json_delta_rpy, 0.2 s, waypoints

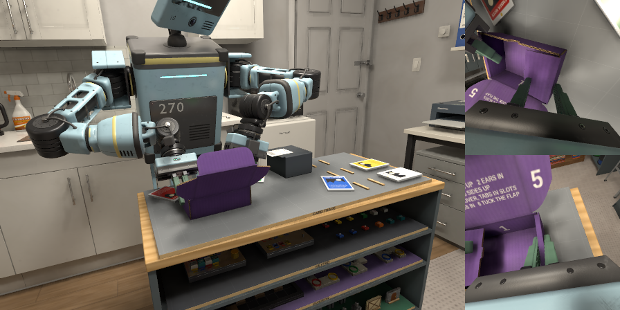R 518 -112 45, 69 1 -72, 3 -100 1, 9. L 526 36 70, 17 -37 -91, 4 93 -37, 45. Base. Camera 1167 -229 343, -89 35 -28, 38 92 -5

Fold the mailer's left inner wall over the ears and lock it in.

{"right": {"position": {"x": -0.1, "y": 0.4, "z": -1.0}, "rotation": {"roll": 0.0, "pitch": 0.1, "yaw": 0.3}, "grip": 0.06}, "left": {"position": {"x": 0.9, "y": -3.3, "z": -8.2}, "rotation": {"roll": 14.1, "pitch": 0.5, "yaw": 2.6}, "grip": 0.37}, "base": {"forward": 0.0, "left": 0.1, "turn_left": 0.0}}
